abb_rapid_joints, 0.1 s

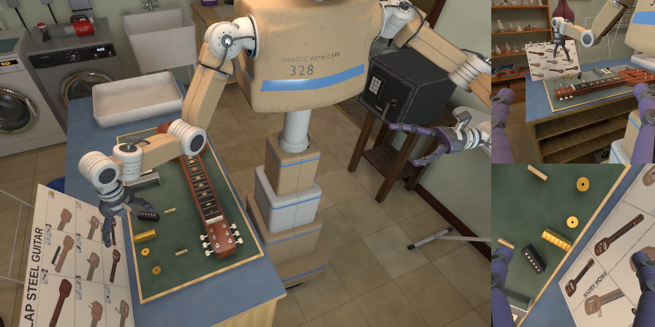R joints 21 28 50 79 2 -113 -1, 275 -648 181, 0 0 -100, 57 -82 0, 126, tips 0 -74 146, 0 73 147. L joints 60 40 -58 70 -72 59 108, 381 128 372, -25 -97 -7, -97 25 0, 126, tips 0 75 146, 0 -74 147. Torso joints 711. Base. Camera 803 -461 888, -67 21 -71, 30 95 -1
T_ROB_R: MoveAbsJ [20.7,27.6,49.9,79.0,1.7,-113.0,-1.4], vmax, fine, tool0;
T_ROB_R: g_MoveTo 126.1;
T_ROB_R: Set_thumb [0.0,-74.2,145.9];
T_ROB_R: Set_index [0.0,73.4,146.7];
T_ROB_L: MoveAbsJ [59.6,39.6,-58.4,70.2,-72.5,59.2,107.8], vmax, fine, tool0;
T_ROB_L: g_MoveTo 126.1;
T_ROB_L: Set_thumb [0.0,74.6,146.0];
T_ROB_L: Set_index [0.0,-74.1,146.5];
Set_torso [711.1];
Set_base [0.0,0.0,0.0];

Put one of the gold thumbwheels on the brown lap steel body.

T_ROB_R: MoveAbsJ [19.4,26.0,50.5,74.4,1.9,-106.5,-1.6], vmax, fine, tool0;
T_ROB_R: g_MoveTo 106.4;
T_ROB_R: Set_thumb [0.0,-61.1,146.0];
T_ROB_R: Set_index [0.0,60.8,146.9];
